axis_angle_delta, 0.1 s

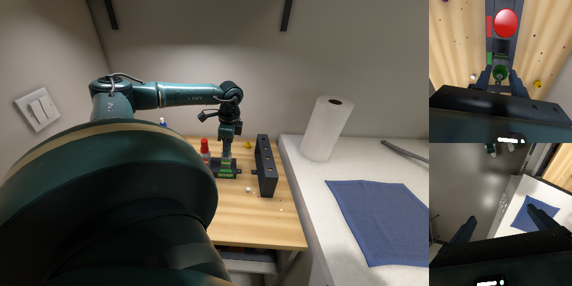R 401 -111 1240, 0 0 -100, 0 100 0, 110. L 370 500 991, 0 1 -100, 68 73 0, 38. Base. Head 60 38. Camera 73 75 1418, 40 68 -61, 87 -50 0

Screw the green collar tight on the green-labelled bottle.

right position: 0.0 0.0 0.0
left rotation: 0.00 0.00 1.00 9.0; gripper: 2.3
base: 0.0 0.0 0.0
